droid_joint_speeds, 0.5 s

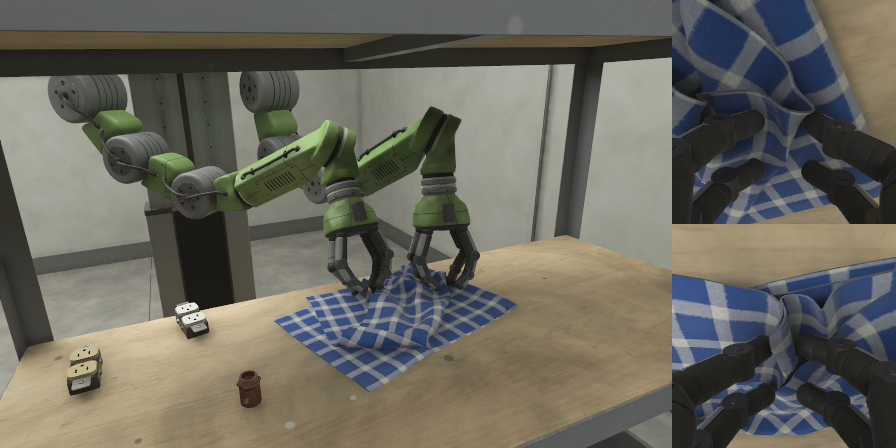R joints -48 39 15 61 122 116 92, 568 223 979, 47 2 -88, -5 100 0, 13, tips 18 -13 147, 18 16 146, -18 16 146, -18 -14 147. L joints 20 14 50 54 59 -136 -71, 605 356 975, 23 -6 -97, 26 97 0, 24, tips 19 19 146, 18 -20 146, -18 -20 147, -18 20 147. Torso joints 722. Camera 1174 -61 1298, -89 34 -30, 37 93 -4

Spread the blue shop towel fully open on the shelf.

[0.00, 0.00, 0.00, 0.00, 0.00, 0.00, 0.00, 1.00, 0.000, 0.016, 0.000, 0.000, -0.011, 0.000, 0.000, -0.012, 0.000, 0.000, 0.014, 0.000, 0.00, 0.00, 0.00, 0.00, 0.00, 0.00, 0.00, 0.96, 0.000, -0.016, 0.000, 0.000, 0.014, 0.000, 0.000, 0.015, 0.000, 0.000, -0.015, 0.000, 0.000]
